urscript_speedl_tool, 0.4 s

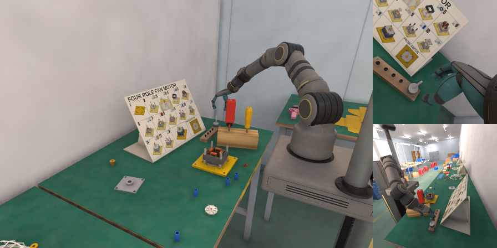R 185 450 1258, -5 100 -8, -87 0 50, 46, tips 13 11 105, 20 69 106, 5 69 105. Base. Camera 577, 0 40 92, 100 -1 0

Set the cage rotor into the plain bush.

speedl(in_tool([-0.003, -0.001, 0.011, 0.01, -0.01, -0.02]), a=5)
rq_move(110)
set_thumb([0.000, 0.000, 0.000])
set_index([0.000, 0.000, 0.000])
set_middle([0.000, 0.000, 0.000])
set_base([0.000, 0.000, 0.000])
